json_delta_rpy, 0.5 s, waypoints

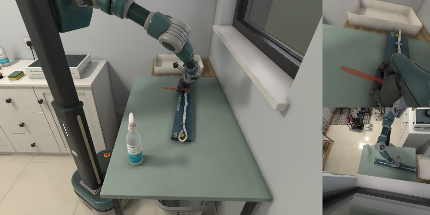R 426 -338 23, -21 39 -90, 94 33 -7, 1, tips 18 34 107, 19 55 108, 6 45 63, -10 43 56, -22 42 51. Base. Camera -494 -846 638, 67 46 -58, 56 -83 -1

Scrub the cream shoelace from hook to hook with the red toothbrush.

{"arm": {"position": {"x": -71.7, "y": -33.0, "z": 0.7}, "rotation": {"roll": 0.1, "pitch": 0.0, "yaw": 0.0}, "grip": 0.00, "thumb": {"thumb_x": 1.2, "thumb_y": 13.9, "thumb_z": -7.6}, "index": {"index_x": 2.4, "index_y": -13.7, "index_z": -9.7}, "middle": {"middle_x": 0.0, "middle_y": -0.7, "middle_z": -0.4}, "ring": {"ring_x": -0.1, "ring_y": 0.2, "ring_z": -0.1}, "little": {"little_x": 0.6, "little_y": -0.9, "little_z": 0.7}}}
